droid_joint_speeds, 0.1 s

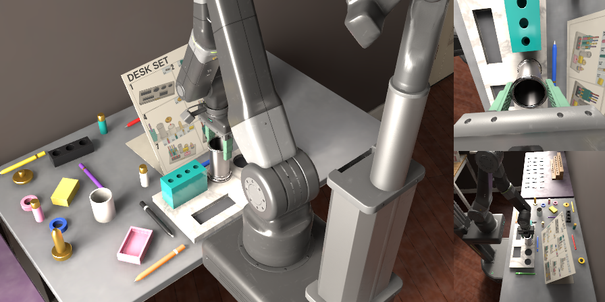R joints 6 37 116 0 27 -96, 390 -100 916, 0 0 -100, 100 0 0, 59. Torso joints 528. Base. Camera -517 577 1926, 59 -45 -67, -62 -78 -2

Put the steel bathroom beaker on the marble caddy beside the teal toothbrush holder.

[-0.01, 0.08, 0.01, 0.00, -0.09, 0.01, 0.56, 0.000, 0.000, 0.000, 0.00]
